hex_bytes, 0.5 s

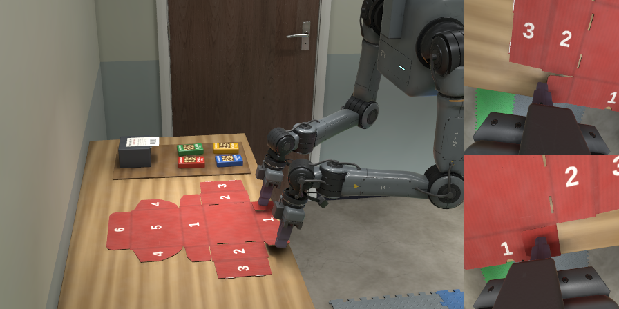R 104 925 1631, -23 97 -3, -13 0 99, 0. L 139 903 1364, -22 98 -4, -14 1 99, 0. Base. Camera 948, 0 42 91, 100 -1 0

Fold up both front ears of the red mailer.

800800800800800800FFF834AD2725800800800FFC800800800
